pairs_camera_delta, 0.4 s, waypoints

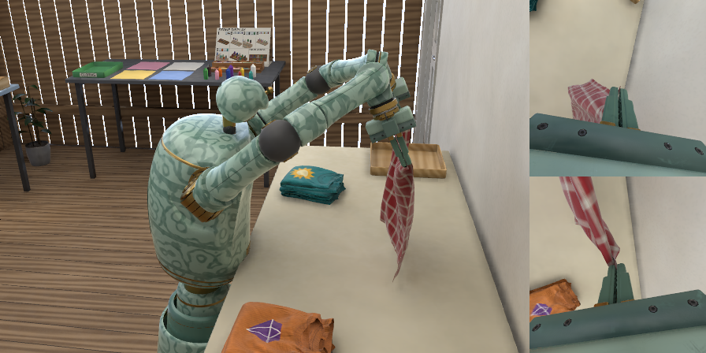R 344 -40 1366, 41 90 17, 88 -35 -31, 2. L 407 -180 1692, 47 64 61, 88 -34 -32, 2. Base. Camera 919, -3 -92 -40

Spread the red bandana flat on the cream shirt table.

R: position x=+29 y=+1 z=-5 rotation rx=+0.1 ry=+0.4 rz=-1.0 grip=-2 | L: position x=+29 y=+2 z=-5 rotation rx=+0.1 ry=+0.4 rz=-1.0 grip=-2
